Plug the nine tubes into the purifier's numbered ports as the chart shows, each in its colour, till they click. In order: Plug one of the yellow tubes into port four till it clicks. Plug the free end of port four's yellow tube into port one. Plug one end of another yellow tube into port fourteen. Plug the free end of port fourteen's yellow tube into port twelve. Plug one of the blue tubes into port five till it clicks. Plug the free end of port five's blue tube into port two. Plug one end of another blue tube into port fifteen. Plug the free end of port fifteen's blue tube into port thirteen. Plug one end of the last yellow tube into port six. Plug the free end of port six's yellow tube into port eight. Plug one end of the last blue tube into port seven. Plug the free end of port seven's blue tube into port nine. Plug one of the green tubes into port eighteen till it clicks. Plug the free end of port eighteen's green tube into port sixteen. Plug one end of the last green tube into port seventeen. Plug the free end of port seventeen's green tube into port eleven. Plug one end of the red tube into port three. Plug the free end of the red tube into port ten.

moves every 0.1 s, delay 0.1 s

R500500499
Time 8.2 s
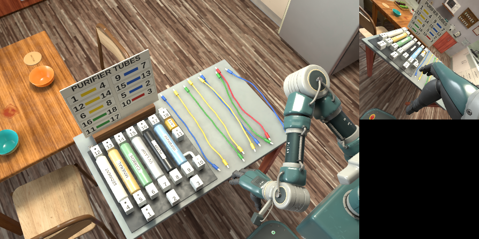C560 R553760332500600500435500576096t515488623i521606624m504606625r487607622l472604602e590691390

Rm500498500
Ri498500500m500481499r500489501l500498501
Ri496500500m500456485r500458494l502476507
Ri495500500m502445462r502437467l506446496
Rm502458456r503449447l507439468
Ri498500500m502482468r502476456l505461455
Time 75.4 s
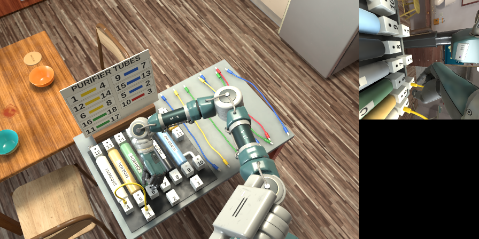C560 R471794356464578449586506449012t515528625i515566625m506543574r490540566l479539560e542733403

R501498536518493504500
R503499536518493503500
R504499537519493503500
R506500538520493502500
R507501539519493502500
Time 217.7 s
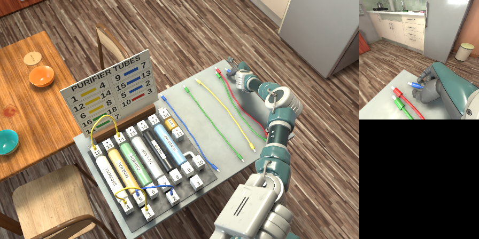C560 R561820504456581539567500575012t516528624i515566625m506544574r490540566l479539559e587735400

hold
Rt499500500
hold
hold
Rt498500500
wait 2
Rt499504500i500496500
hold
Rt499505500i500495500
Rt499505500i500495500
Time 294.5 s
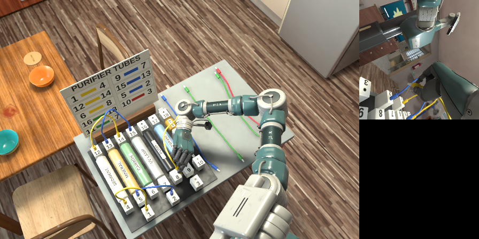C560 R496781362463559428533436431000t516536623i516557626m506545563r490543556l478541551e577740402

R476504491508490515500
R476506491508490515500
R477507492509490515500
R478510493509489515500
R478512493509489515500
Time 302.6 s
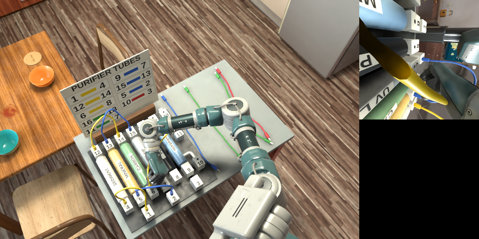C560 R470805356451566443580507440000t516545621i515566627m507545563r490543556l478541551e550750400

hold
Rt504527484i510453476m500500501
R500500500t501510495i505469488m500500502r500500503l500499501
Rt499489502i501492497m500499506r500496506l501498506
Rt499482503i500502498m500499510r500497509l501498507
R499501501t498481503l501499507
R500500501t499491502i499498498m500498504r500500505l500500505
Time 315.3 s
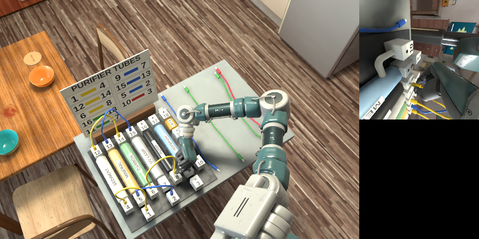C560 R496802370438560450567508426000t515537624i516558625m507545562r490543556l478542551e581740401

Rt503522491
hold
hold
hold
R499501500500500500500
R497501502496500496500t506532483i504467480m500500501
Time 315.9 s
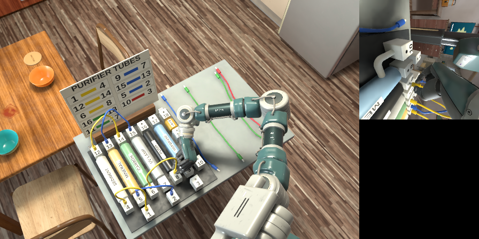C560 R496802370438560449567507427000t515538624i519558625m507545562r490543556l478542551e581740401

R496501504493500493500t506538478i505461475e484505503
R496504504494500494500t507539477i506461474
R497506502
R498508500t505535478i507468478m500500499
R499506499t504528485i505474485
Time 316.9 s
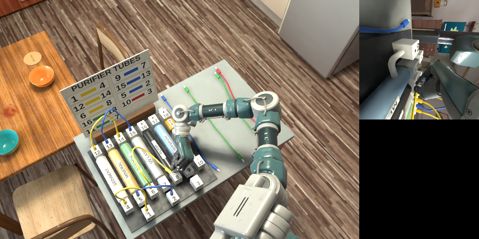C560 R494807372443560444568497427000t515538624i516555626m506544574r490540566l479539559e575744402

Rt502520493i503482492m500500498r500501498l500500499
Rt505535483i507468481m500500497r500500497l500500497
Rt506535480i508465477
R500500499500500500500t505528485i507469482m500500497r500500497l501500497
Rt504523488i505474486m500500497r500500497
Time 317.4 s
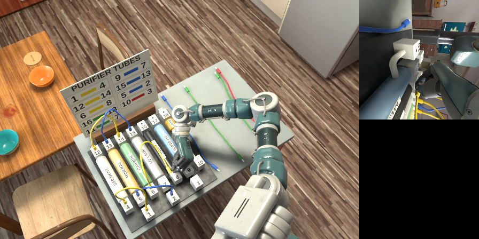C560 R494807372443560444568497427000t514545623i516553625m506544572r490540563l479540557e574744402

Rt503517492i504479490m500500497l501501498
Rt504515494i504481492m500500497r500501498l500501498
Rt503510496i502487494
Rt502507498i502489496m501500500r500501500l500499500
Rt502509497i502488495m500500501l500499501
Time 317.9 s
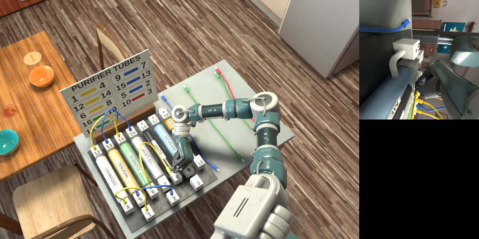C560 R494807372443560444568496427000t514544623i516553625m506544567r490541560l479541554e574744402

Rt502510496i502487495
Rt503512495i503486494
Rt503513495i503484494
Rt503514495i503483493
Rt502515494i502482492
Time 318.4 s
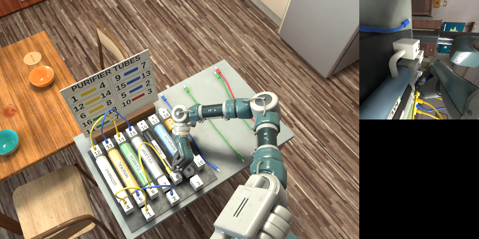C560 R494807372443560444568497427000t515544623i518553625m506544568r490541561l478540555e575744402

Rt503516493i503481491
Rt503517492i503480490m500500499
Rt502514495i501483493
Rt503512495i503485494
Rt502506498i500490497m500500501
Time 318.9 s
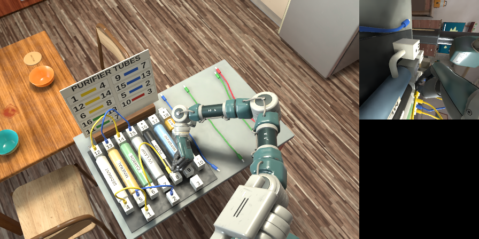C560 R494807372443560444568496427000t514545623i518553625m506544568r490541561l478540555e575744402

Rt502503499i498493497m500500502r500500501
Rt501505498l501500501
Rt502504499i501494498m501500500l501500500
Rt502506498i501493497
Ri501492497m500500501l500500501
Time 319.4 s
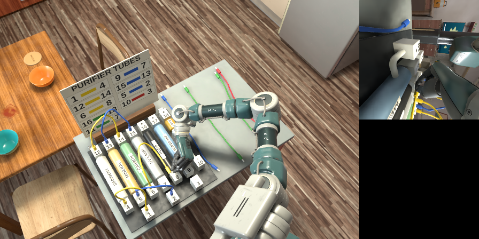C560 R494807372443560444568497427000t514543624i517553626m507544569r490541562l479540556e575744402

Rt502508498i501491497
Rt502506498i501493498r500500501
hold
Rt502507498i501491497
R502498499500501499500
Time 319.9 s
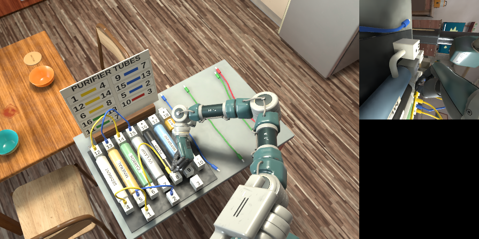C560 R494807372443560444568497427000t514543624i516553626m506544570r490541562l479540557e575744402

R507490500500504496500t502500499i501498498m500500501r500499501l500500501
R510483500500507492500t501491500i499508500m500500503r500500502l500500502
R510480497499510488500t501486501i498513500m500500504r500499503l500499502
R506484493498512486500t501487501m500500502r500500502l500500502
R501487492498513485500i499507500m500500501r500500502
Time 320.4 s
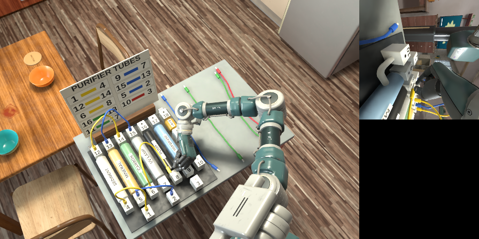C560 R497801372445566449559488420005t515533624i515561625m506544574r490540565l478539559e580739401

R498490493498513485500
R496491494498513485500
R495492496498512485500
R494493497498512485500
R492494497498513485500
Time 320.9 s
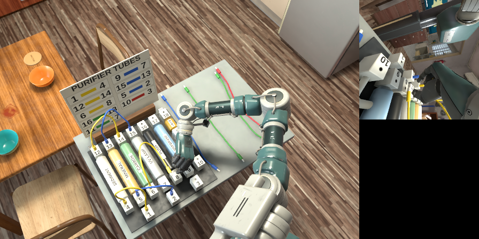C560 R496798370453577458537474411011t515528624i515565625m506544574r490541566l478539559e582738401

R491494498499513485500
R491493499499513485500
R491494500498513485500
R491495501498513485500
R490495502499512486500
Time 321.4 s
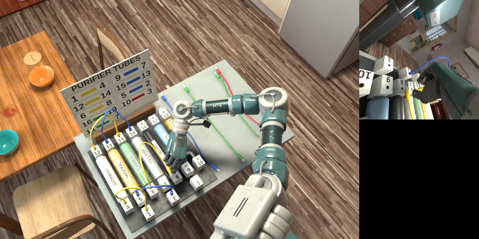C560 R492795370468588464505464407012t515528624i515565625m506544574r490541566l478539559e579737402

R490495502499512486500
R490495502498513485500
R491495503498513485500
R491496503499513485500
R492497504499513485500
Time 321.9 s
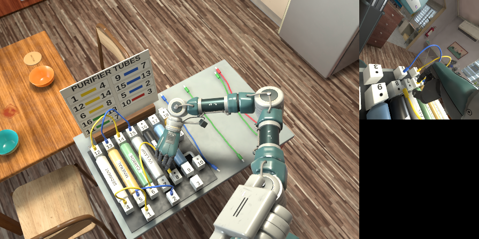C560 R488793372485593467475464410012t515528624i515565625m506544574r490541566l478539559e575737403

R492497504498513485500
R492497504498512485500
R492498504499512485500
R494499504499513485500
R495500503499513485500
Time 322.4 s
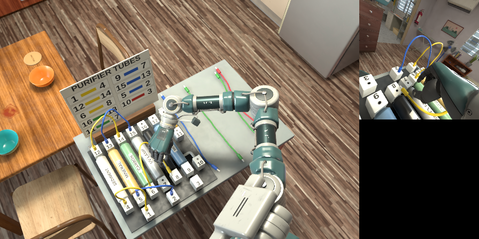C560 R484792375501594466450471418012t515528624i515565625m506544574r490541566l478539559e572737403

R496500503499513485500e494496501
R497502502498512485500e494496501
R499504501498512485500
R501508500499513485500
R502511498499513486500
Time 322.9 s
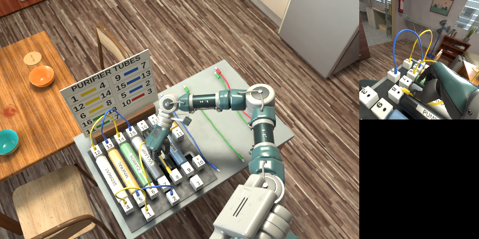C560 R483793376520590461426487434012t515528624i515565625m506544574r490541566l478539559e568735404

R505517495499511487500
R506518493499508490500
R504512494500505494500
hold
hold
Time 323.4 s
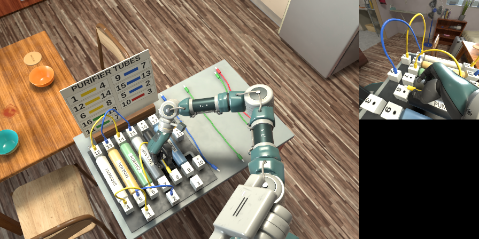C560 R485800375529585456416501447012t515528624i515565625m506544574r490541566l478539559e568736404

hold
hold
R503505497502501503500
R506511494503501505500
R508514493503501503500
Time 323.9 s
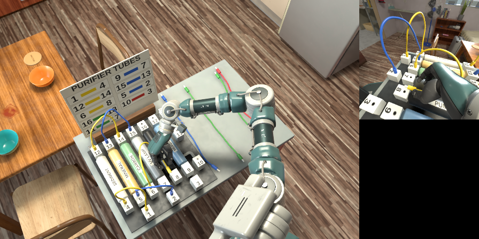C560 R486802374525587457415499447012t515528624i515565625m506544574r490541566l478539559e570736403

R506511494
R502508496
R501505497
hold
R501500498
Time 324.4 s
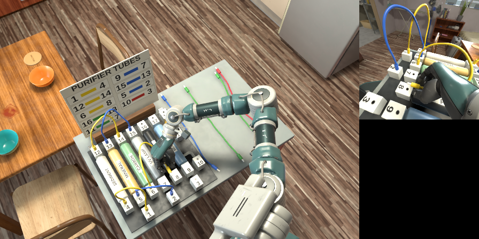C560 R487806372525588458415499448012t515528624i515565625m506544574r490541566l478539559e571737403

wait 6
Rt500506500i501496500
hold
Rt500506500i500496500
Rt500505500i500496500
Rt500505500i500496500
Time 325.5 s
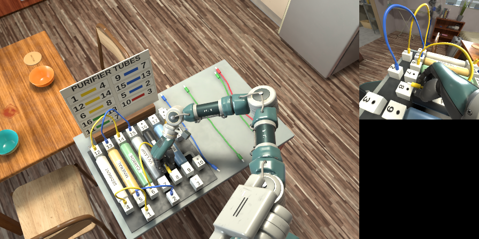C560 R487806372525588458415499448004t515534625i516562625m506544574r490541566l478539559e571737403

Rt500501500i501495500
Rt500509497i501492497m500500499r500500499l501500499
Rt502518493i503483493m500500497r500500497l501500497
Rt503527488i504477489
Rt503525489m500500497r500500497
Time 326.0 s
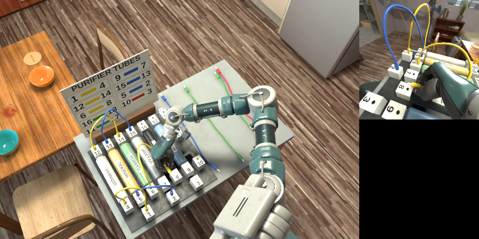C560 R487806372525588458415499448001t515536624i516559625m506544573r490541565l479539558e571737403

Rt503525489m500500497r500500497l500500498
Ri503476490m500500497l501500498
Ri503476489m500500497r500500497l501501498
Rt505524490m500500497r500500497l500501498
hold
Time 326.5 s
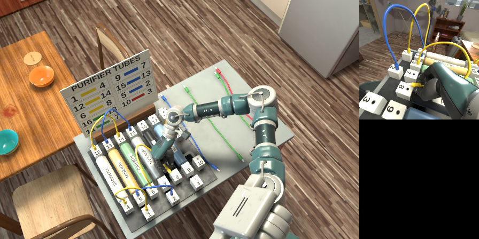C560 R487806372525588458415499448000t514537624i516559625m506544568r491540560l479540554e571737403

Rm500500497r499501497l500500498
hold
R500498499500500501500m500500497l500501498
R500492500501499503500
R500485500502498505500m500501498r500501499
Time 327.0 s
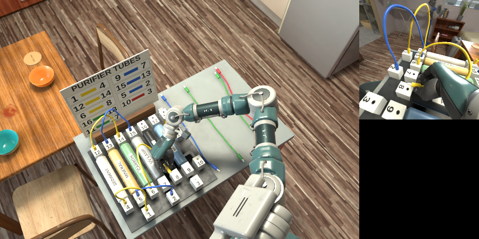C560 R487806372524588458415498448000t514537624i516559625m507544564r490541557l478541552e572737403

R500479500505497509500
R501478500507495513500
R502481499508494516500
R502486499508493517500
R503490498508493517500
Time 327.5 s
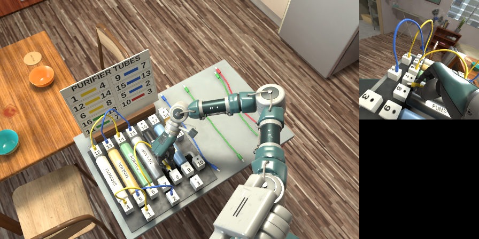C560 R487797373508595469421487441000t514537624i516559625m507545562r490542556l478541551e580733402

R503492497509493517500
R504494497509494516500
R505495497509494516500
R505495498509493516500t506524490r500501499
R504495497509493516500
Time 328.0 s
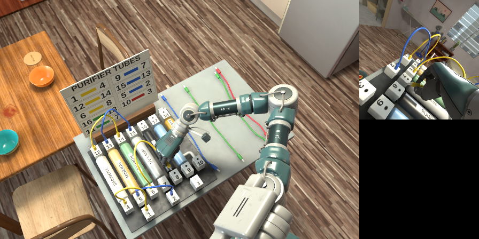C560 R488794373483597483434476429000t515537624i516559625m507545562r490542556l478541551e589731399

R504495497509493516500
R505496497509493516500
R505496497510493516500
R505496498510493516500t502525489
R506496498511493516500
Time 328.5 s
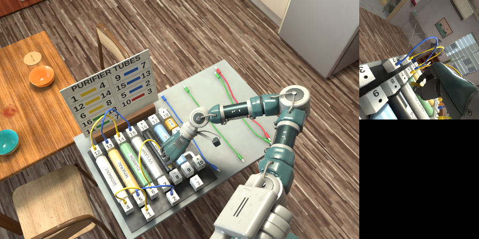C560 R489791373457590495451473418000t518537624i516558625m507545562r490543556l478541551e597728396

R507496497511493515500
R507496496511492515500
R508496496511492514500
R509498495511492514500
R511500494511491514500
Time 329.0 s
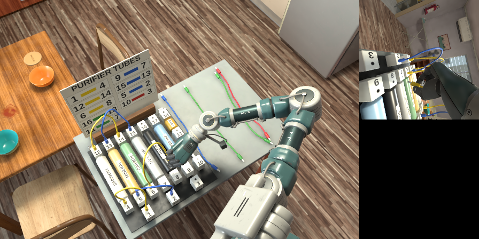C560 R492789373436576504468478408000t518537624i516558625m507545562r490543556l478541551e603724393

R512506492512490514500t501525490
R511512491512490512500
R507521492510492509500
R502525494506495506500
R499518496503497503500
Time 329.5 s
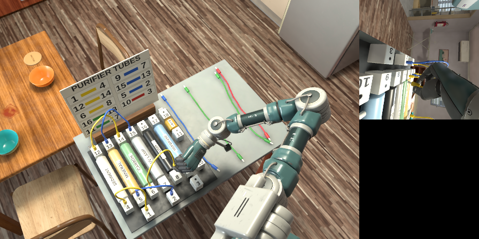C560 R496795369421561506486491401000t517537624i516559625m507545562r490543556l478541551e605725392

R499507498
hold
hold
hold
Rt500525489
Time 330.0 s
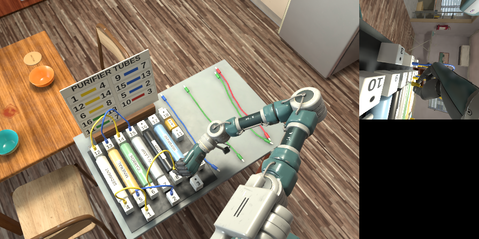C560 R495798369420559505488492401000t517537625i516559625m507545562r490543556l478541551e604725393

R500500498501500500500
R500501498504500501500
R500502497508500502500
R501503497511500503500
R501503497510500503500
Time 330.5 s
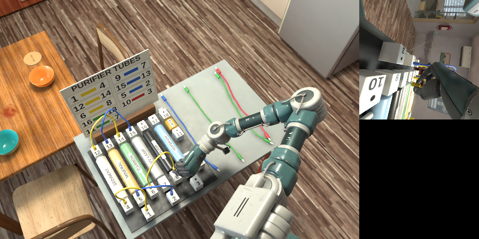C560 R495798369419557510488499401000t516537624i516559625m507545562r490543556l478541551e604725392

R501502498507500501500
R500501498
hold
hold
hold
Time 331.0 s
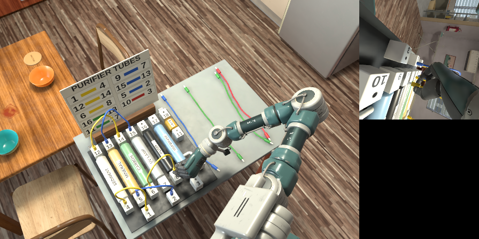C560 R495799369418555514487507401000t516537624i516559625m507545562r490543556l478541551e604725392

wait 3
R500500498497500500500
R500501499495500500500
R500503499496500500500
R500504499
R500505498
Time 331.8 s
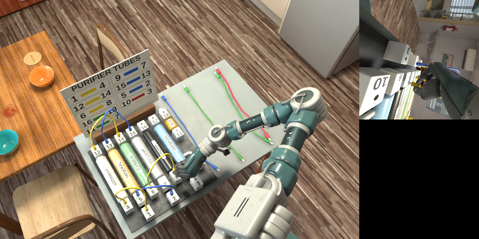C560 R495800368418556511487502401000t516537624i516559625m507545562r490543556l478541551e603726393

R500505499
hold
R500502499
R500501499500500500500
hold
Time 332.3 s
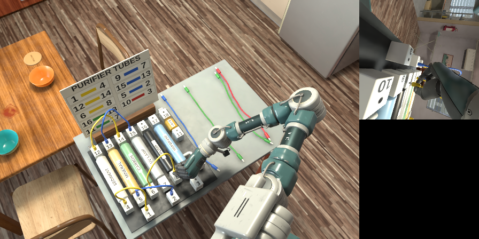C560 R495802368418556511487502401000t515537624i516559625m507545562r490543556l478541551e603726393

hold
R500501499
hold
hold
R500504500499500500500t505535481i507466481m500500501
R501506502498500500500t507541476i509461476
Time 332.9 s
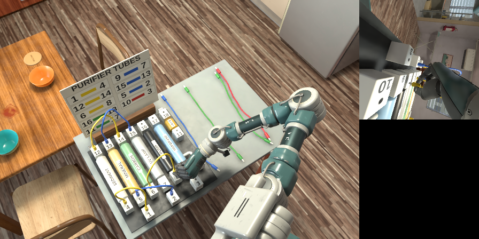C560 R495802368417555511488501401000t514537624i516559625m507545562r490543556l478541551e603726393

R501508503498500500500t507542475i509460475
R500509504498500501500t507541475i509459474
R501510504498500500500t507540476
R501511505498501500500
R500512504498501500500t510536478i510456472m500500499
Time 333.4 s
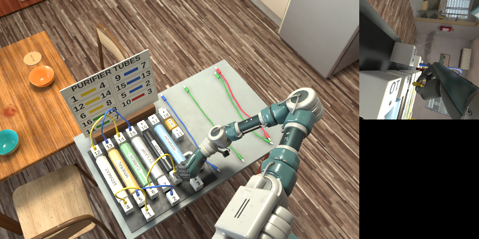C560 R496805369417555508488496401000t510542622i515562626m507545563r490543556l478541551e601727394

R500511504498501500500
R500508503t512534480i511454471
hold
hold
Rt511536478i510455473
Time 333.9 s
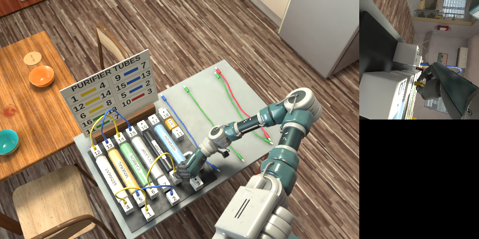C560 R496806370416554507488493401000t510544621i515564626m507545562r490543556l478541551e600728395

hold
hold
R500502501
R500497499
R500497499
R500498499
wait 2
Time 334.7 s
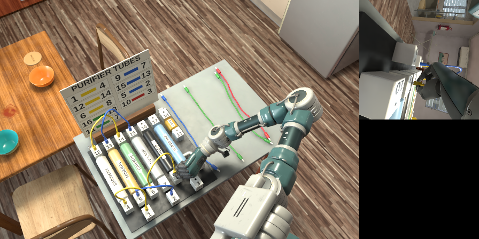C560 R496805370417555507487494401000t512543622i515564626m507545562r490543556l478541551e601728394

hold
R500500499500500500500t504519491i504474490
Rt499500500i500499500
Rt500499500i500501500
R500500499t500499500i500502500
Rt501499499i500502499
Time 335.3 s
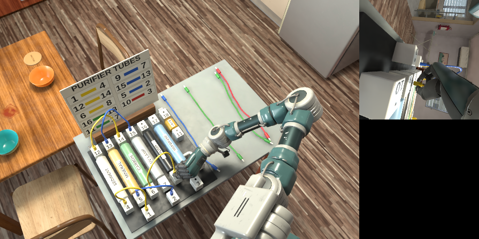C560 R496806370417555507487494401000t511541622i515566626m507545562r490543556l478541551e601728394

R502499498t501501500i500499500
R509491497t501493500i500504500m500499502r500499501l500499501
R517483497499501499500t502489501i500503500m500499506r500497503l501498503
R524477502498505495500t503489502i500502500r500498506l500498505e532485480
R528478508496510491500i500499500m500500506l500499503
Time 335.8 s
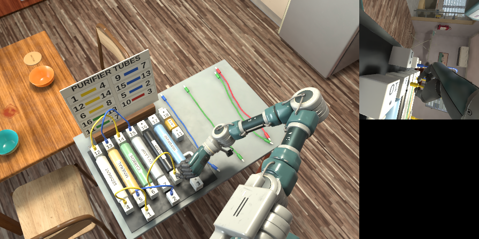C560 R501800370418557509485493401011t513531623i515569626m507544567r490540559l479540554e608723390

R533485515495513489500i500497500m500500502r500500503l500500502
R539494518494514488500m500500502r500500502l501500502
R542501518495514488500i500497500m500500502r500500502
R542505515495514488500r500500502
R539508510495514488500m499500502r500500502l500500502
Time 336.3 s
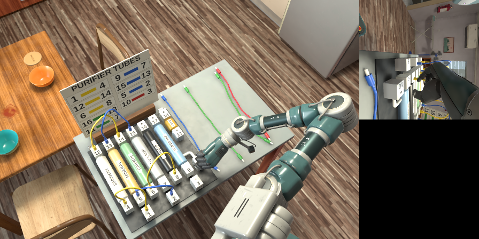C560 R521798379435573520460490409012t515528624i515566626m507544571r490540563l479539557e621711377

R534511506495514487500m499500502r500500502
R527516501496514487500r500500502l500500502
R519520497496513488500m500500502
R510524494497511490500
R503525494498508493500
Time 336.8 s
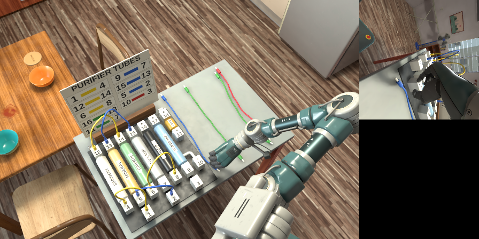C560 R535807380457586527439494421012t515528624i515566626m506544573r490540566l479539559e621705375

R500517496499504496500m500500501
R499507498
hold
R499499499500500500500
hold
hold
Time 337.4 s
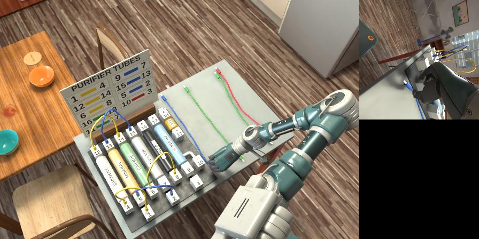C560 R535812379461588527436495424011t515528624i515566626m506544574r490540566l479539559e619707378

R500500499
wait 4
R498500500
hold
hold
hold
R500508499
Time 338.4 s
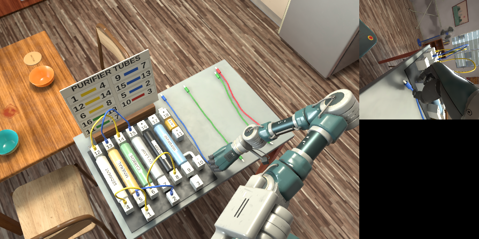C560 R535812379461588527436495424011t515528624i515566626m506544574r490540566l479539559e619707378

R500516499
R499519500
R500515500
R503510502
R507506505500500499500
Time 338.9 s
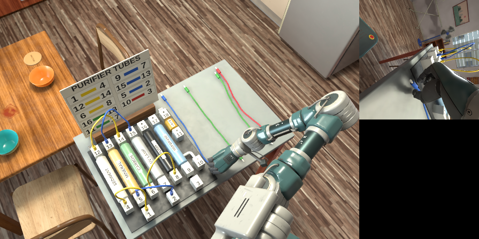C560 R535818379460588527436494424012t515528624i515566626m506544574r490540566l479539559e618713380

R510506508498500496500
R511505510496499492500i501497499
R510504510493498487500e485491512
R509504511492498484500i502489498e481492515
R505501509491498484500t501499500i501495499
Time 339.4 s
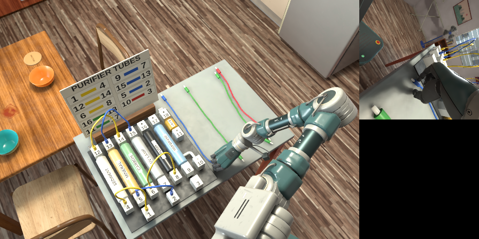C560 R540819384472594518437496422009t514531624i515566625m506544574r490540566l479539559e614709383

R505500508490497484500i500499500
R503499506490497484500t502495501i499501500
R503499506490497483500t502495501
R502499505490497483500t502495501
R501499505489498484500
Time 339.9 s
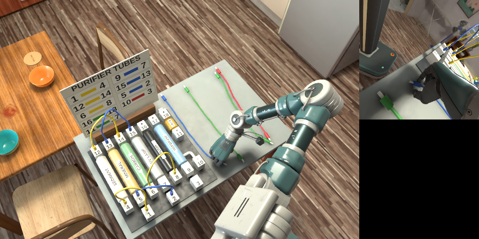C560 R543819387499600500440499420013t516527624i515566625m506544574r490540566l479539559e606711390

R499498503489498484500t500499500
R497497502490497484500t499501500
R495496502490497484500t499502500
R494496502490497484500
R494495502490498484500
